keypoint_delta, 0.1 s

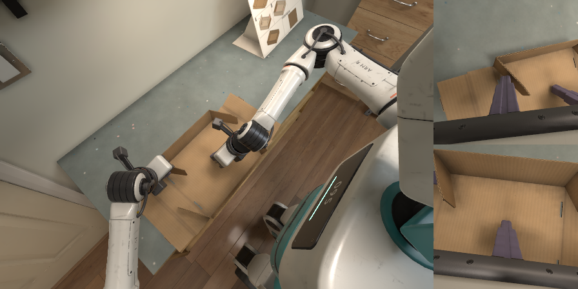R -15 670 293, -39 90 19, 63 11 77, 0. L -174 630 218, 4 91 42, 70 -33 64, 0. Base. Camera 688, -1 89 46, 100 1 0

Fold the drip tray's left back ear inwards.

R500507501502502499502502499 L506502519501500499502500497 B500500500
